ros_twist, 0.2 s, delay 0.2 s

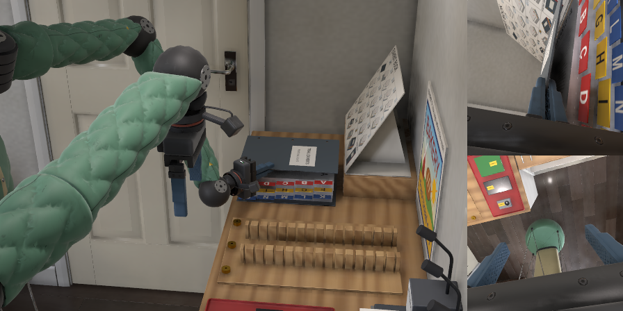R 625 -146 488, 0 0 -100, 0 -100 0, 110. L 675 672 101, 65 76 0, 0 0 -100, 3. Base. Camera 869 -1155 1081, -14 88 -46, 99 15 -2

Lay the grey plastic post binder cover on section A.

right_twist: {linear: {x: 0.000, y: 0.000, z: 0.000}, angular: {x: 0.00, y: 0.00, z: 0.00}}
right_gripper: {position: 0.110}
left_twist: {linear: {x: -0.005, y: 0.004, z: -0.022}, angular: {x: -0.11, y: 0.03, z: 0.00}}
left_gripper: {position: 0.000}
cmd_vel: {linear: {x: 0.000, y: 0.000}, angular: {z: 0.00}}
